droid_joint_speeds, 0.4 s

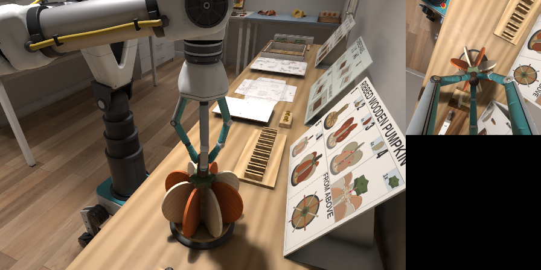R joints 105 58 -88 88 -86 100 -151, 563 -311 981, 0 1 -100, 100 2 0, 15, tips 0 -13 198, 13 8 199, -12 7 199. Torso joints 283. Camera 757 -675 1303, -40 75 -53, 88 48 1

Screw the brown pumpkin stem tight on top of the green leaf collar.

[-0.01, -0.01, -0.01, -0.01, -0.01, 0.00, 0.00, 0.99, 0.000, 0.000, 0.000, 0.000, 0.000, 0.000, 0.000, 0.000, 0.000, 0.000]
